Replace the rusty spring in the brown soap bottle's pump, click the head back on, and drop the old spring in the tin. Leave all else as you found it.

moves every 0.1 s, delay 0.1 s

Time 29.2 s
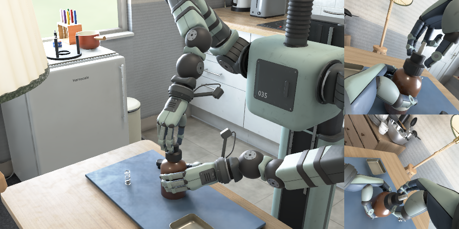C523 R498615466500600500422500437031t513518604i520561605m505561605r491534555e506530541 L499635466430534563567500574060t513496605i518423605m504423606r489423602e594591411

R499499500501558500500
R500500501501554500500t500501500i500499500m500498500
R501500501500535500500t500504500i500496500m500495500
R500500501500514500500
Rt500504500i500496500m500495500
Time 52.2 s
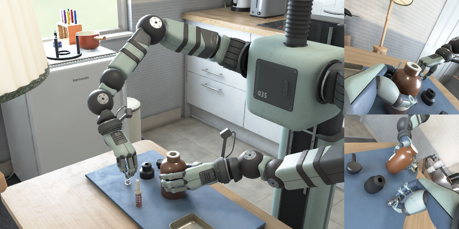C523 R467641476501600500562500421010t513527605i520549605m506550606r492534555e482560549 L498635466430534563567500574060t513495605i517423605m504422605r490423602e594591411

Ri500495500
Rt500502500i500499500m499499500
R501498501t500507499i499499499m499496499
R501490501r500500498
R501480501t500506498i499498499
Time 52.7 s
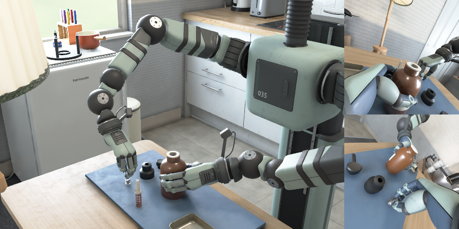C523 R467639476501600501562500421008t513528605i520547605m505550606r492534555e482559549 L498635466430534563567500574060t513495605i517422605m504422605r490423602e594591411

R501470500t500506498m500496498r500500497
R501463500t500507498i499497499m500495498
R502453500r500500498
R505448499t500508498r500500498
R514451496m500495498r500500498
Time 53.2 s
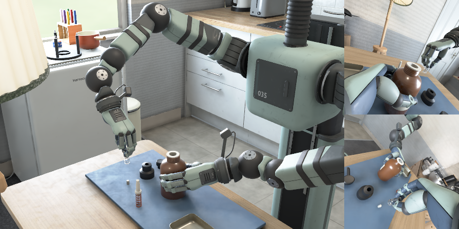C523 R468619476501600500561500421007t513528604i519547605m505549605r492534551e486548553 L498635466430534563567500574060t513495605i517422605m504422605r490423602e594591411

R526460492i500497499m500494498r500500498e510483504
R540473487r500501498
R549486484t499508497m500494497r500501498
R551496484
R546501486t499509497r500501499
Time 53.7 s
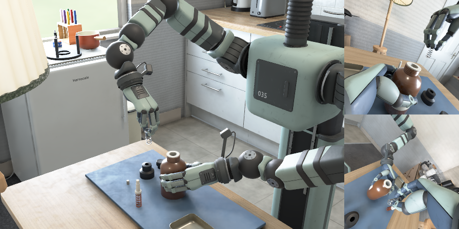C523 R488607469500600501561500421007t513528604i520546605m505549605r492535548e491540554 L499635466430534563567500574060t513495605i517422605m504422605r490423602e594591411

R534505490r500501499
R523508494
R512506497m499493497r500501499
R504502500499499500500t500510497
hold
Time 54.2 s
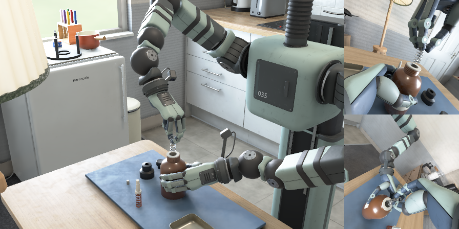C523 R498610466500600500562500421007t513529604i520546605m505549605r492536547e492540551 L499635466430534563567500574060t513495605i517422605m504422605r490423602e594591411

Rm500493497
Ri499497499
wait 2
R500500501
Li500516500
hold
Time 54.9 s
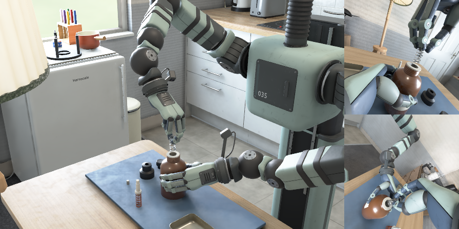C523 R498610466500600500562500421007t513529604i519546605m505549605r492537547e492540552 L498635466430534563567500574060t513495605i518422605m504422605r490423602e594591411

hold
R501500501499500501500
R502501501497500503500
R503501502496500504500
R504501503495500505500
R503501503496500504500
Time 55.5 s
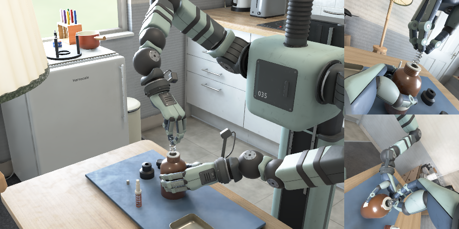C523 R499611466495600495562499422007t513529604i519546605m505549605r492537547e493539554 L499635466430534563567500574060t513495605i518422605m504422605r490423602e594591411

R501502502
R500503500
R501504500
R501504501
R501504501
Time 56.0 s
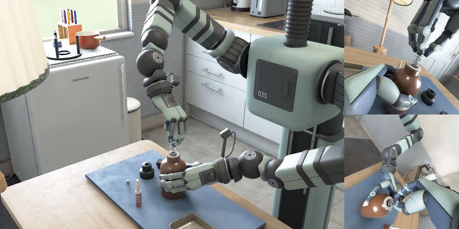C523 R499612466494600493562499422007t513529604i519546605m505549605r492537547e492539554 L499635466430534563567500574060t513495605i518422605m504422605r490423602e594591411

R501505501
R501506501
R501506501
R500505501
R500505501
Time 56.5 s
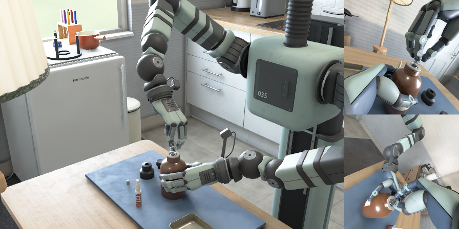C523 R499616466494600493562499422007t513529604i519546605m505549605r492537547e492540553 L499635466430534563567500574060t513495605i518422605m504422605r490423602e594591411

R501505501t499510497i500498499m500492496
R501506501
R501504500
hold
hold
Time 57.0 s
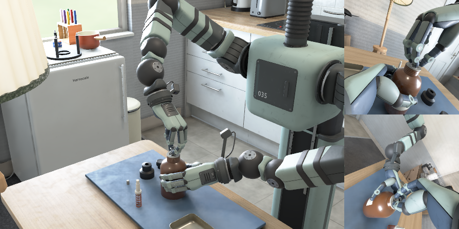C523 R499618466494600493562499422007t512528604i520546604m505549605r492537547e491541553 L499635466430534563567500574060t513495605i518422605m504422605r490423602e594591411

R501499501
Rt499509497i500499500m499493497
R501499501499501500500t500504499m500497499
Rt500499500i500500499m501500500
Ri500501500m500501500
R500499501500499500500
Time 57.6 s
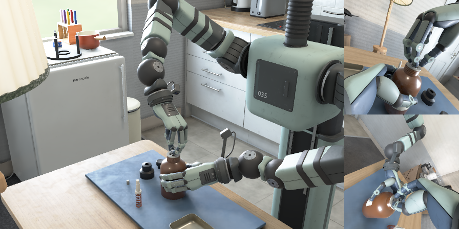C523 R499618466494600493561498421009t512527604i520546604m506551606r492537547e491541553 L498635466430534563567500574060t513495605i518422605m504422605r490423602e594591411

Rt500499500i500502501m500501500
Rt500501500i500501500m500500499
R501494501t500497500i500503500m500503500 Lt500468495i500516500r500505500
R501485500t500493500i500509500m500507500r500499503
R495482496i500509501r500498505
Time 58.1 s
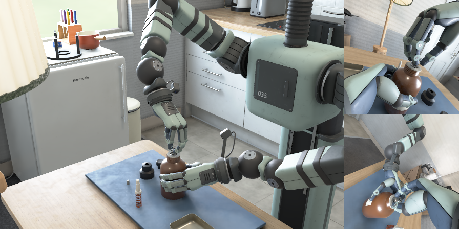C523 R499615466494600493562498422016t512524604i520551605m505554605r492536547e492540554 L498635466430534563567500574060t513495605i518422605m504422605r490423602e594591411

R486487491501500499500t501496500i500507501r500498505
R474493484502501498500r500499505
R465498477503501498500i500502500r500499504
R462503475503500498500
R464508476503500498500
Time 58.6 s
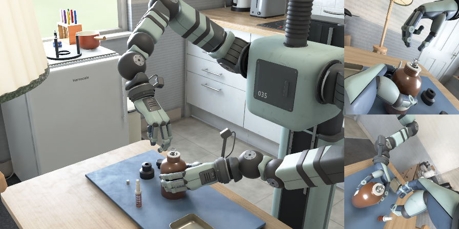C523 R485612457497600496562499421026t513520604i520558605m506558606r492534555e491545543 L499635466430534563567500574060t513495605i518423605m504422605r490423602e594591411

R472518482502500498500
R483528489502500498500
R492530496
R498525499501501500500
R500515501
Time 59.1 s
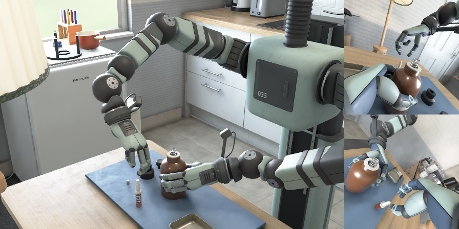C523 R477624451500600500562500421026t513520604i520559605m506558606r492534555e490557532 L498635466430534563567500574060t513495605i518423605m504422605r490423602e594591411

R501505501500500500500
R500500501
hold
R501500501t500501500i500499500m500499500 Lt502468494m500510499
R501505502
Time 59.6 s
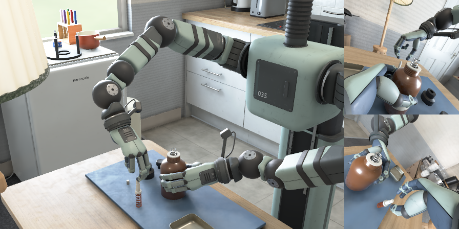C523 R476626451500600500562500421026t513520604i520558605m506558605r492534555e489558532 L499635466430534563567500574060t513495605i518423605m504422605r490423602e594591411

R500513503
R500517503
R500516502i500499500m500499500
R501513502t500504500i500495500m500495500
R501511501t500505500i500495500m500494500
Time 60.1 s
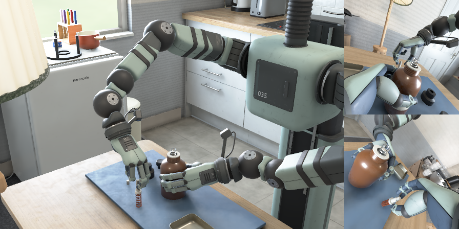C523 R476633452500600500562500421022t513521604i520556606m506556606r492534555e488561531 L499635466430534563567500574060t513495605i518422605m504422605r490423602e594591411

R501506501i500494500m500494500
Rt500504500i500494500m500494500
Rt500504500i500494500m500494500
Rt500504500i500494500m500494500
Rt499504500i500494500m500494500
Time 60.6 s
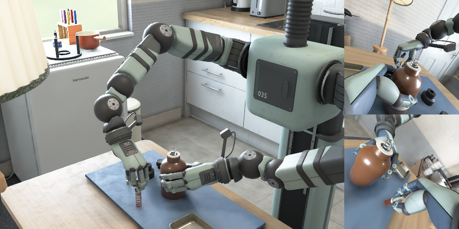C523 R476635452500600500562500421006t513528605i520547606m506546606r492534555e488562531 L499635466430534563567500574060t513495605i518422605m504422605r490423602e594591411

Rt499505500i500494500
Rt500504499i499498499m500498499
Rt501508497i498497498m499497497r500500499
Rt502512495i498497497m499495496r500500497
Rt502510496i499499498m499496497
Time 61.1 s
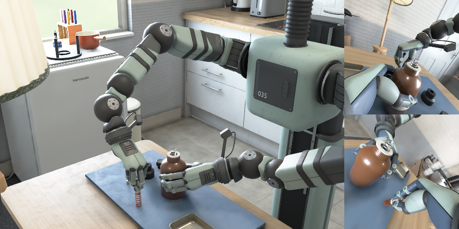C523 R476635452500600500562500421002t513529604i520544606m505544605r492534554e488562531 L499635466430534563567500574060t513495605i518422605m504422605r490423602e594591411

Rt501508497m500497498
Rt501506498i499496498r500500498
Rm500497499r500500498
Rt500506499r500500498
hold
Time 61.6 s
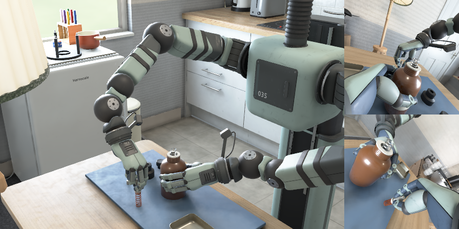C523 R476635452500600500562500421003t513530604i520546605m505544605r492534550e488562531 L499635466430534563567500574060t513495605i518422605m504422605r490423602e594591411

R501495501r500501498
R501488501
R500480501
R500475501
R501468501r500501499
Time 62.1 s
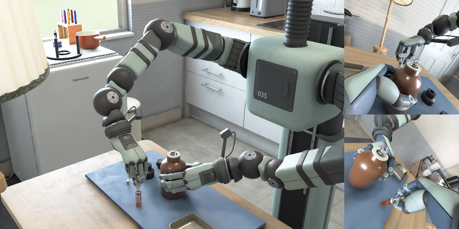C523 R476628452500600500562500421003t513530604i520546605m505544605r492535549e489559532 L499635466430534563567500574060t513495605i518422605m504422605r490423602e594591411

R502459501
R507456505
R513457509
R524466516e503477522
R533478522
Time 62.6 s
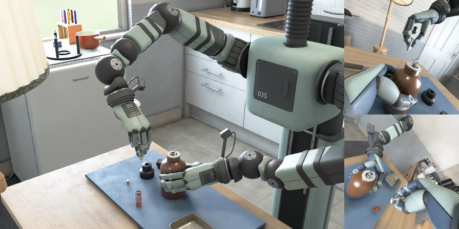C523 R483607456500600500561500421003t513530604i520546605m505544605r492536548e492546539 L499635466430534563567500574060t513495605i518422605m504422605r490423602e594591411

R537490525
R536498523t499508497m500496498r500501499
R529503519t499509497i499494498
R520506513t500510496
R511506507m499495498
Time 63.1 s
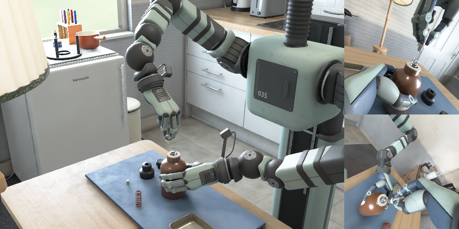C523 R497607465500600500561500421002t513531604i520545605m505544605r492536547e493539552 L499635466430534563567500574060t513495605i518422605m504422605r490423602e594591411

R505503503
Rt500509497
hold
hold
R500500501498500499500
R500500501496500498500
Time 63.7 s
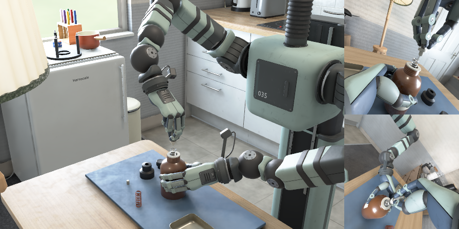C523 R498608466501600500561499421001t513531604i520545605m504544605r492536547e492540553 L499635466430534563567500574060t513495605i518422605m504422605r490423602e594591411

R500500501495500497500
R501500501495500498500
R501502502496500498500
R501504501
R500505501
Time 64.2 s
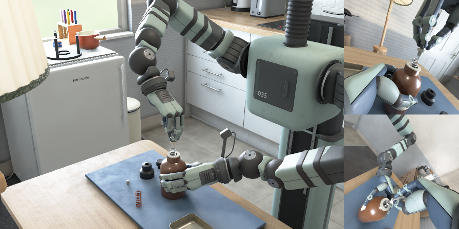C523 R498609466504600493561491421001t513531604i520545605m504544605r492536547e489542556 L499635466430534563567500574060t513495605i518422605m504422605r490423602e594591411

R501506501
R501506501
R501505501
R501504501
R501503501
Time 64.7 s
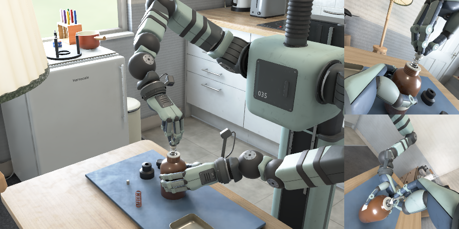C523 R498612466504600493561491421001t513531604i520545605m504544605r492536547e489543555 L498635466430534563567500574060t513495605i518422605m504422605r490423602e594591411

hold
hold
Rt499507498m500495497
Rt499504499i499497499m500498499
Rt500501500i500501500m500501500
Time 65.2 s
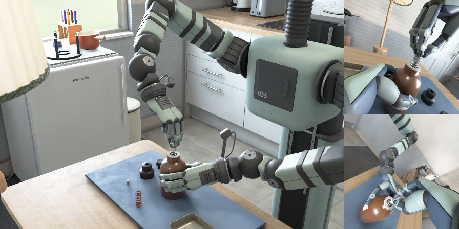C523 R498613466504600493561491421001t513531604i520545605m504544605r492536547e489544555 L498635466430534563567500574060t513495605i518422605m504422605r490423602e594591411

Rt500500499
Ri500501500m500501500
Rt500499500i500501500m500501500
R501497500t500498500i500502500m500502500
R501488500t500494501i500506500m500506500r500500501
